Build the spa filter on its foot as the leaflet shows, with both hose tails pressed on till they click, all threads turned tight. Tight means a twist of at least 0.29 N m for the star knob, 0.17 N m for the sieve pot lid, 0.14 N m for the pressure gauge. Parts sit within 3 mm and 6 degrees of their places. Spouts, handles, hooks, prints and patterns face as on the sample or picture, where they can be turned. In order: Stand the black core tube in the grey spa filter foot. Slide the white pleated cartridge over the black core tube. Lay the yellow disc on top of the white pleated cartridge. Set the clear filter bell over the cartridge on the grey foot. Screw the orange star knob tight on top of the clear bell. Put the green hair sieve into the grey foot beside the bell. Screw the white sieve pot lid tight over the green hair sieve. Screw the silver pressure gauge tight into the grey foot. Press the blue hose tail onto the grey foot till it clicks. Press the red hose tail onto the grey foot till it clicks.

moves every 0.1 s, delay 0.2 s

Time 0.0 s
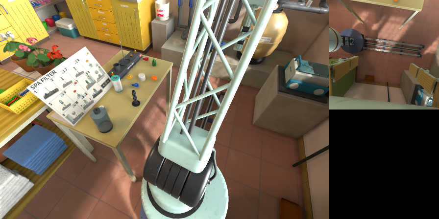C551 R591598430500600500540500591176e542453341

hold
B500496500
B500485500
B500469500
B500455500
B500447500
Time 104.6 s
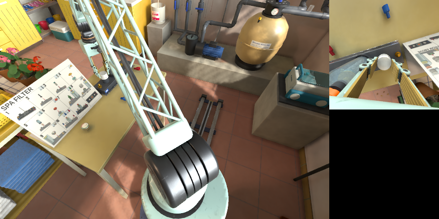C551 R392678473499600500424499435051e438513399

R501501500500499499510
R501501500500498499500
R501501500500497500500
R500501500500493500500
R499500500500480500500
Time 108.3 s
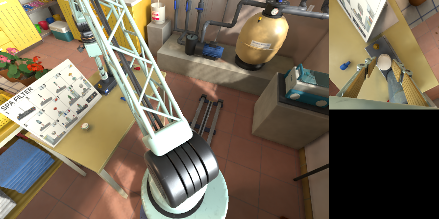C551 R392678473500600500450500587061e437513399

R500500500500458500500
R500500500500458500500
R500500500500458500500
R500500500500458501500
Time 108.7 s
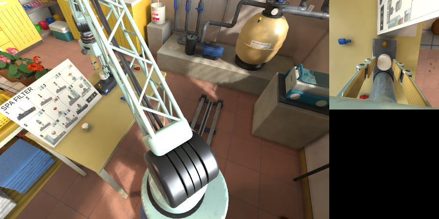C551 R392678473500600500410500543061e437513399

R500500500500458501500
R500500500500460500500
R500500500500474500500
hold
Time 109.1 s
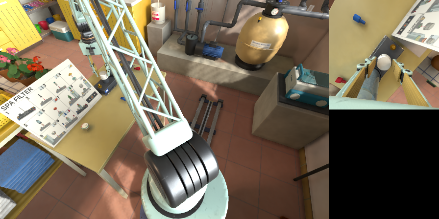C551 R392678473500600500401500484061e437513399

hold
hold
R500500500500501500484
hold
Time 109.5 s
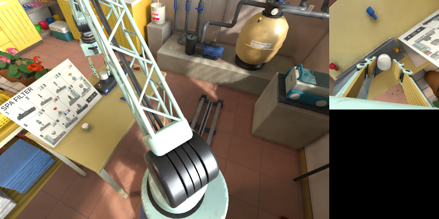C551 R392678473500600500408500461061e437513399

R500500500500503500500
R500500500500507500500
R500500500500520500500
R500500500500533500500
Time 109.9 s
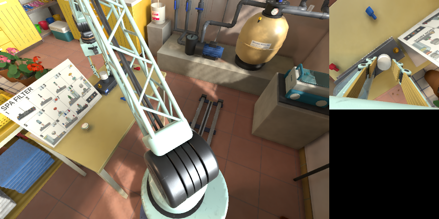C551 R392678473500600500407500463052e438513399

R500500500500541500491
R500500500500543500500
R500500500500543500500
R500500500500542500500
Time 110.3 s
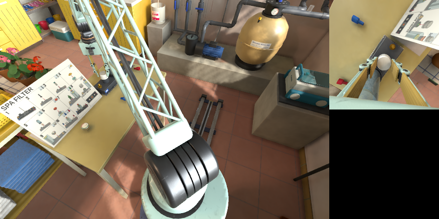C551 R392678473500600500400500503051e438513399

R500500500500542500500
R500500500500542500500
R500500500500542500500
R501500500500542500500
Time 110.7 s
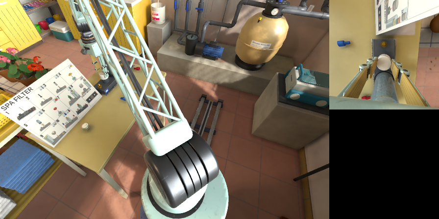C551 R392678473500600500420500560051e437513399

R501500500500542500500
R501500500500542500500
R501500500500542500500
R501500500500542500500
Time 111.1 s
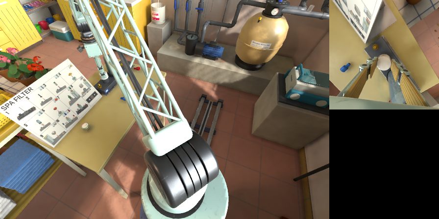C551 R392678473500600500468500595051e437513399

R501500500500542500500
R501500500500543500500
R501500500500543500500
R501500499500542500500
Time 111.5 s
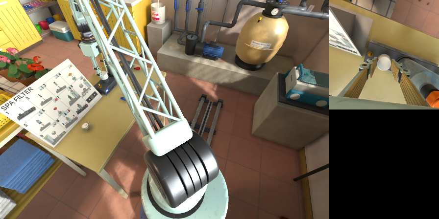C551 R392678473500600500528500596051e437513399

R501500499500542500500
R501500499500542500500
R501500499500542500500
R501500499500542500500
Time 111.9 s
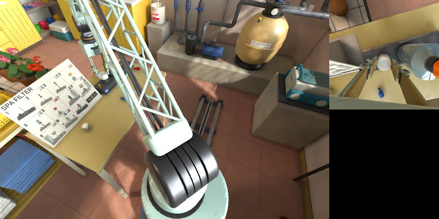C551 R392678473500600500578500563051e437513399

R501500499500542500500
R500500499500542500500
R500500499500542500500
R500500499500542500500
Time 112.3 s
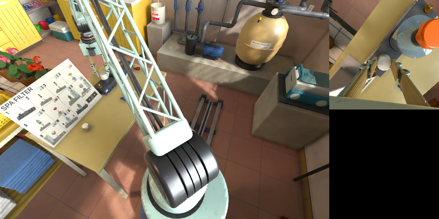C551 R392678473500600500600500507051e437513399

R500500499500542500500
R500500499500542500500
R500500499500542500500
R500500499500542500500
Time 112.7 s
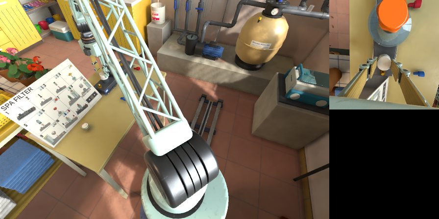C551 R392678473500600500586500449051e437514399

R500500499500542500500
R500500499500542500500
R500500499500542500500
R500500500500542500500
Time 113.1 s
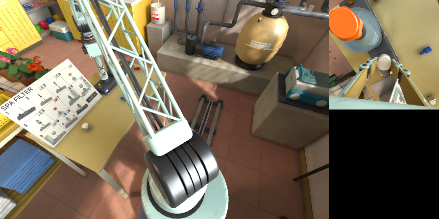C551 R392678473500600500542500409051e437514399

R499500500500543500500
R499500500500543500500
R499500500500542500500
R500500500500542500500
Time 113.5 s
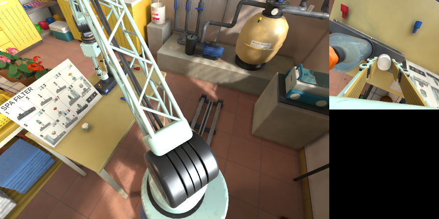C551 R392678473500600500482500402051e437514399

R500500500501539500500
R500500500500525500500
R500500500500510500500
hold
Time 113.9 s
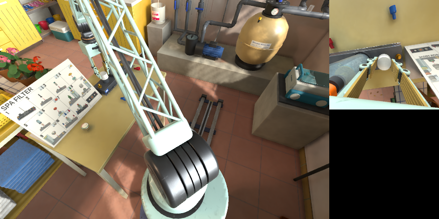C551 R392678473500600500430500429051e437514399

hold
R500500500501499500510
R500500500500498500500
R500500500500497500500
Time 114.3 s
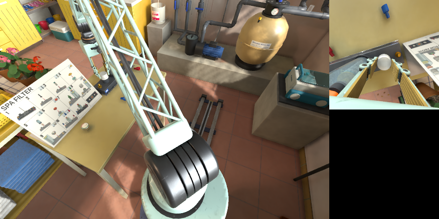C551 R392678473500600500424500435051e437514399

R500501500500494500500
R500500500500480500500
R500500500500467500500
R500500500500459500500
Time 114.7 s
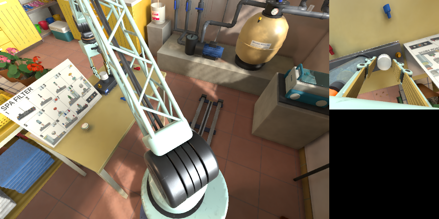C551 R392679473500600500427500432061e437514399

R500500500500458500500
R500500500500458500500
R500500500500458500500
R500500500500458500500
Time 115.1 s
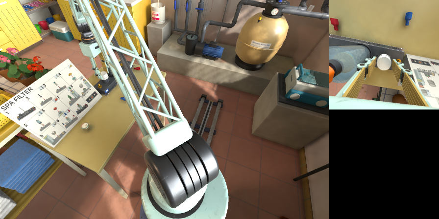C551 R392679473500600500472500404061e437514399

R500500500500458500500
R500500500500458500500
R499500500500458500500
R499500500500458500500
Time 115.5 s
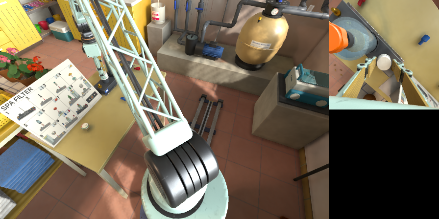C551 R392679473500600500531500405061e437514399

R500500500500458500500
R501500500500458500500
R500500500500458500500
R500500500500458500500
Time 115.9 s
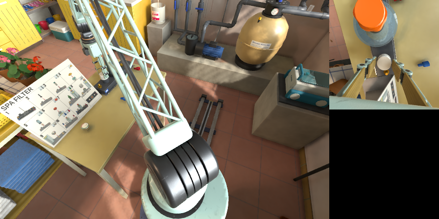C551 R392679473500600500580500440061e437514399

R500500500500458500500
R500500500500458500500
R500500500500467500500
R500500500500483500500
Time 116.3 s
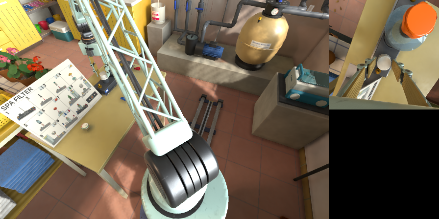C551 R392679473500600500600500496061e437514399

hold
R500500500500500500500
hold
R500500500500501500484
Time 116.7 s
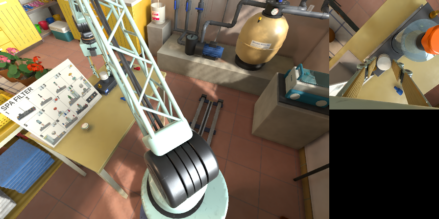C551 R392679473500600500597500526061e437514399

hold
R500500500500502500500
R500500500500503500500
R500500500500513500500
R500500500500528500500
